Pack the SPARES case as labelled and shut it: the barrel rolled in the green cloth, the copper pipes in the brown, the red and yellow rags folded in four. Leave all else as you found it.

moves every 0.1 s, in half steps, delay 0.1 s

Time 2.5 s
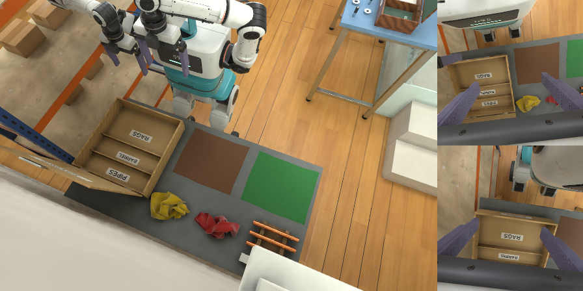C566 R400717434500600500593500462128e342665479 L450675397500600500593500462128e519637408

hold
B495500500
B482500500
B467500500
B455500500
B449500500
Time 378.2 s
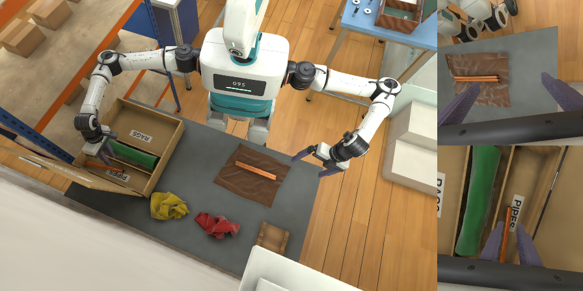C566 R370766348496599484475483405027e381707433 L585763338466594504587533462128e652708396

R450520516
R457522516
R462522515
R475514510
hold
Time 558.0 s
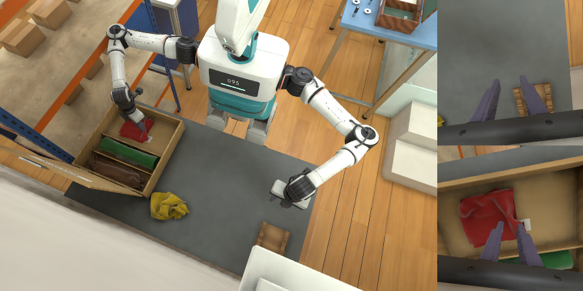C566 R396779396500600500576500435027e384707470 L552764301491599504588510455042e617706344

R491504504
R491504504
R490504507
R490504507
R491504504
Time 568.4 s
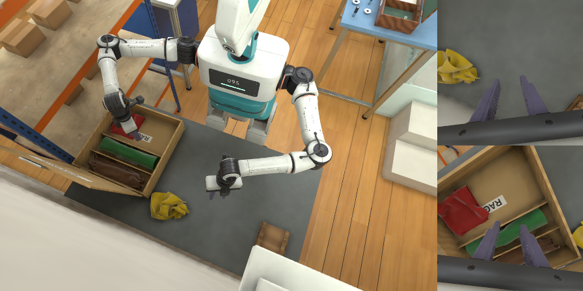C566 R402756373498600502549503413040e382698445 L488767308482598489597520516042e576706330

R542486453499512498500 L431504507496480505500
R542486453498512497500 L431504507498480504500
R542486453496510498500 L429504506498480504500
R539486455496510498500 L433504506498482504500
R525492473499506498500 L459502505498488504500
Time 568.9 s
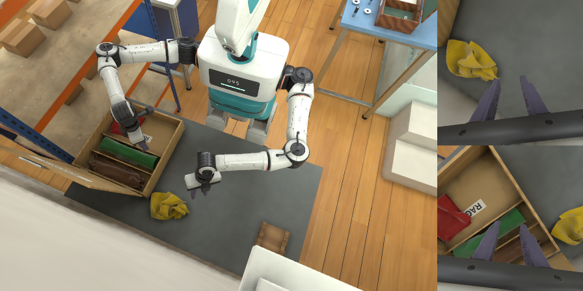C566 R414752360499600500540501408040e385694430 L469769310482597483591523534042e558706331

hold
hold
hold
hold
hold
Re502510499 L497506500507490507500
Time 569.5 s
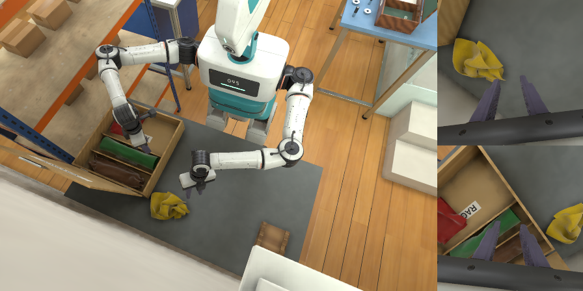C566 R415751358500600500539500408040e386693426 L466769310481596481590525537042e553707332

L494512499513480515496
L495514496516476518500
L493510497517478520494
L494512499518478519500
L493512497517478517500
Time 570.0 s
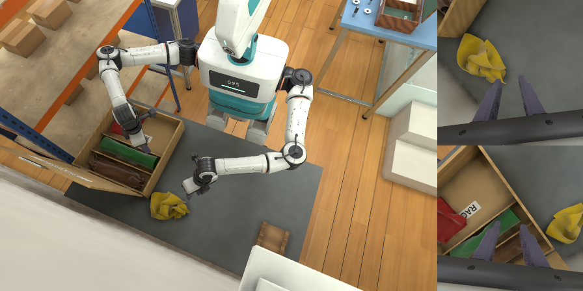C566 R415751358500600500539500408040e386695426 L465771310471595489579530554036e558712331

L493512497516476518500
R500500500 L492512499516476518496
L493512497517478520500
L493512497517478520500
L494512495516476518500
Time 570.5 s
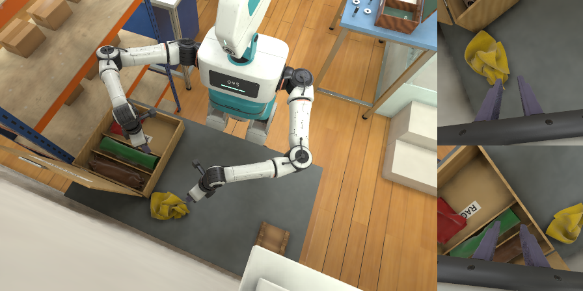C566 R415751358500600500539500408040e386695426 L463775309457590496559532574032e565719330

L492510496516476518496
L493510497516478518500
L494510495517478520500
L494510495517478520500
L494512495517476517496
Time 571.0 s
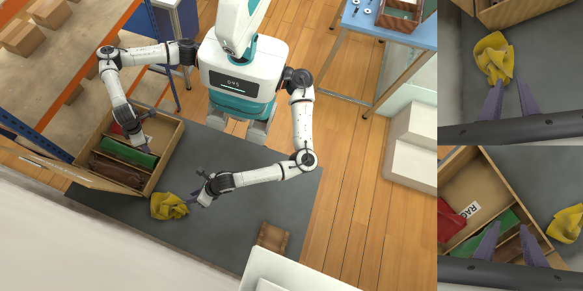C566 R415751358500600500539500408040e386695426 L461777308442582498535527589028e572727331

L492510496517476517500
L494510495516478518500
L495510493516478518500
L494510495516478518500
L489512495508486511500
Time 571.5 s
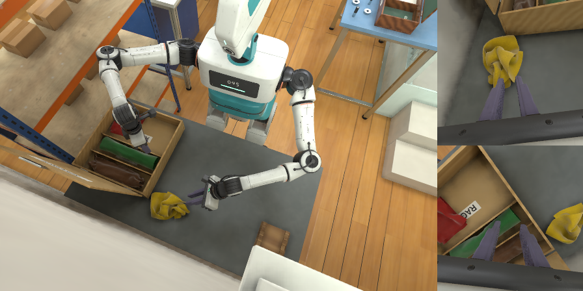C566 R415751358500600500539500408040e386695426 L459780307430571496511516598024e578735334

L486514498
L484514499500500500500
L484516499
L486516500
L487514499
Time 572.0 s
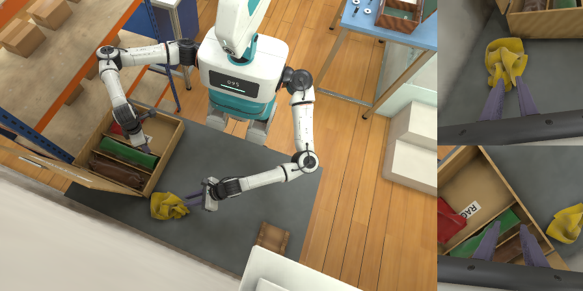C566 R415751358500600500539500408040e386695426 L456784306427568495504512599024e576738335

L492508499
hold
hold
hold
L496506501
L490510500
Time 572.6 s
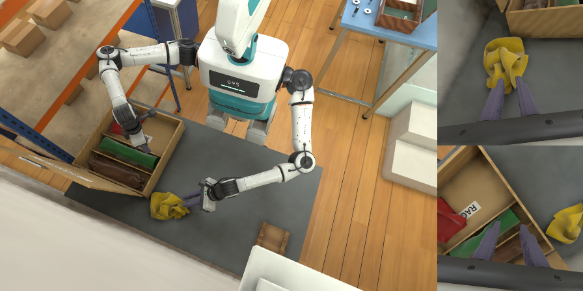C566 R415751358500600500539500408040e386695426 L454786306427568495504512599024e574739335

L488512501
L490512500
L490512500
L490512500
L493508500
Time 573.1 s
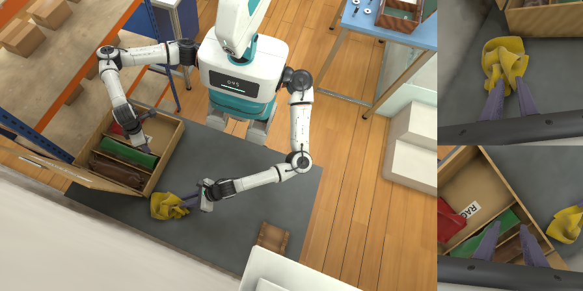C566 R415751358500600500539500408040e386695426 L451789306427568495504512599024e571740336

hold
L500500500500500500497
L500500500500500500490
hold
hold
L500500500500500500491
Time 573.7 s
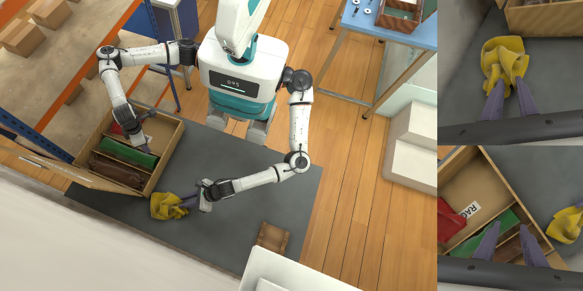C566 R415751358500600500539500408040e386695426 L450790306427568495504512599018e570741336

L500500500500500500493
hold
L500500500500500500495
hold
hold
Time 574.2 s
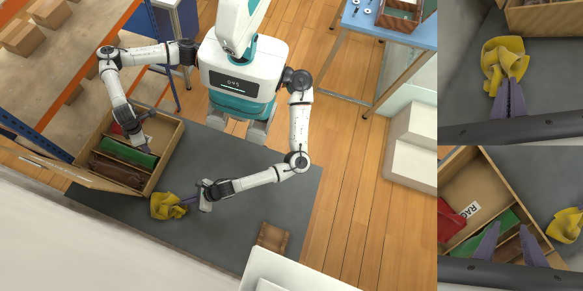C566 R415751358500600500539500408040e386695426 L450790306427568495504512599003e570741336

hold
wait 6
L511486502
L521470502
L526464501
L524466503
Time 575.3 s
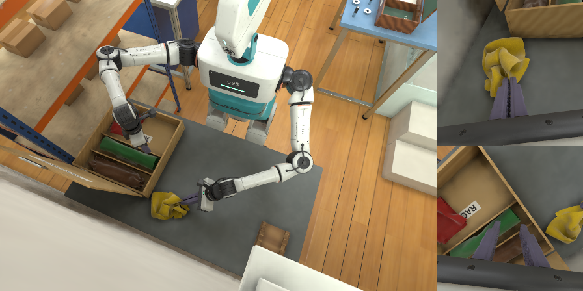C566 R415751358500600500539500408040e386695426 L452787306427568494504513599003e573739335

L523466501501500502500
L524466503
L531470505500504497500
L541478505500506493500
L543480506499506491500
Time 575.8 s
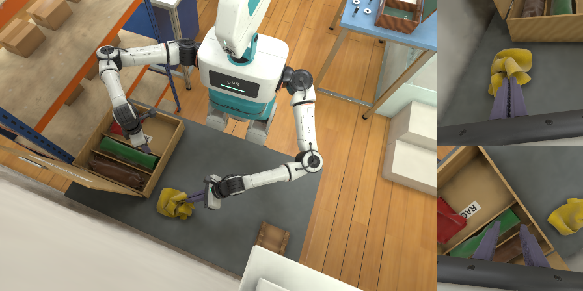C566 R415751358500600500539500408040e386695426 L460778307427568495505512599003e580735334

L543480506499506491500
L543480506500506490500
R502502499 L545480508500506490500
R512506489497504500500 L545480508499506491500
R522512479496506498500 L543480509499506491500
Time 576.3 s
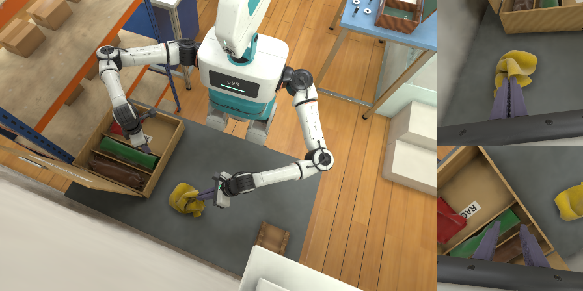C566 R416752358500600500539500408040e386695426 L472772308433574498511513599003e588730334

R526514474496506498500 L543480506499506491500
R526514474496506498500 L545482505499506491500
R527514476496506498500 L545488505500504493500
R527514476495506496500 L544492500500504493500
R527512476495506496500 L543496499500504493500
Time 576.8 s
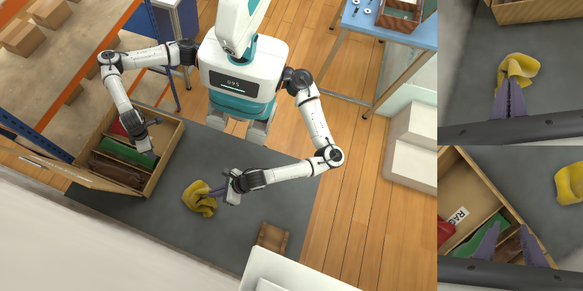C566 R422755351502600497533496406040e388696421 L484768310438579499516514598003e596726335

R527514476494506499500 L544496500500504493500
R527514476494506499500 L546496502500506493500
R527514476495506496500 L544498500497506492500
R526514474495506496500 L544498500497504492500
R526514474496506498500 L544496500500504493500
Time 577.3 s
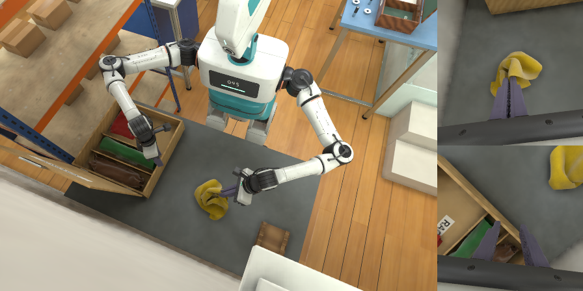C566 R430759345504600492527491404040e390697416 L497766310444583501521514597003e603723337

R527514476496506498500 L544496500500504493500
R527514476496506498500 L543496499498504494500
R526514474493506497500 L544496500498504494500
R525512477e512498482 L542496500500504493500
R515508487497502500500 L526498501
